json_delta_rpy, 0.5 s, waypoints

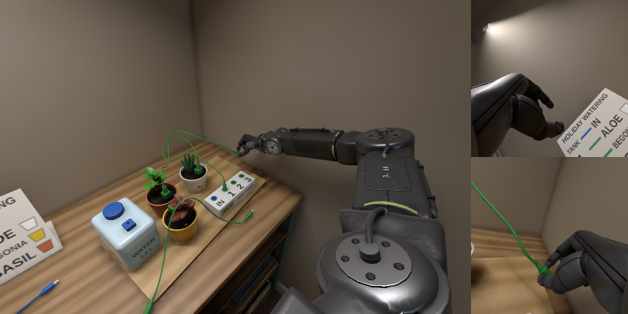R 564 -551 133, 43 27 -86, 82 -51 25, 3, tips 13 28 104, 13 49 105, 5 37 53, -8 35 47, -18 35 43. L 532 211 251, 85 -4 -53, -52 20 -83, 14, tips 13 -21 105, 13 -58 105, 6 -37 62, -8 -33 55, -18 -34 49. Base. Head -46 37. Camera 113 -64 622, 55 -57 -61, -72 -70 0

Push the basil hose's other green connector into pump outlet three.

{"right": {"position": {"x": -15.1, "y": 9.4, "z": 12.6}, "rotation": {"roll": 17.3, "pitch": -6.4, "yaw": -10.9}, "grip": 0.00, "thumb": {"thumb_x": 1.3, "thumb_y": 12.7, "thumb_z": -3.9}, "index": {"index_x": 1.8, "index_y": -11.2, "index_z": -4.1}, "middle": {"middle_x": 0.0, "middle_y": 0.0, "middle_z": -0.1}, "ring": {"ring_x": -0.1, "ring_y": 0.1, "ring_z": -0.2}, "little": {"little_x": 0.2, "little_y": 0.1, "little_z": 0.1}}, "left": {"position": {"x": 0.1, "y": 0.1, "z": 0.0}, "rotation": {"roll": 0.0, "pitch": 0.1, "yaw": 0.0}, "thumb": {"thumb_x": 0.1, "thumb_y": 0.1, "thumb_z": 0.0}, "index": {"index_x": -0.3, "index_y": -0.5, "index_z": 0.4}, "middle": {"middle_x": -0.1, "middle_y": -0.2, "middle_z": -0.5}, "ring": {"ring_x": 0.0, "ring_y": 0.2, "ring_z": -0.3}, "little": {"little_x": 0.2, "little_y": 0.0, "little_z": -0.1}}, "base": {"forward": -0.1, "left": 0.0, "turn_left": 0.0}}
